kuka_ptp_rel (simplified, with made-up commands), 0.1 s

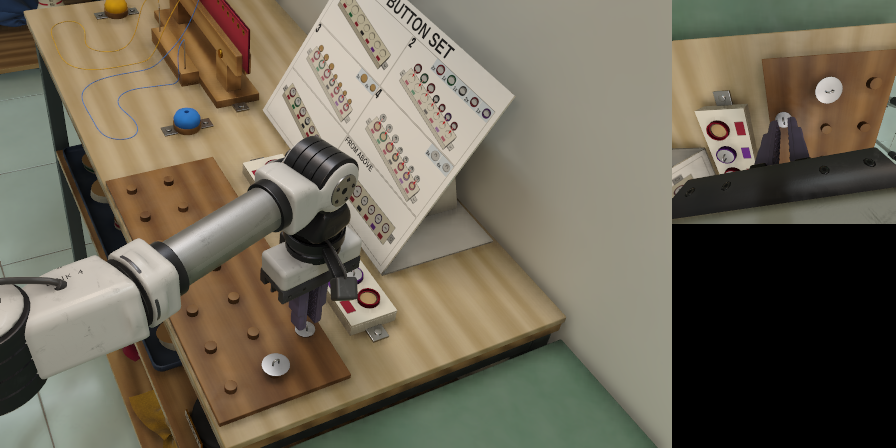R joints 52 99 -88 98 -81 91 -80, 762 -19 39, 1 1 -100, -81 -59 -1, 12. Torso joints 551. Camera 716 -663 774, 8 74 -67, 100 -2 10

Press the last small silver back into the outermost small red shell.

PTP_REL {A1 0.03, A2 -0.26, A3 -0.31, A4 0.09, A5 -0.29, A6 -0.28, A7 0.01}
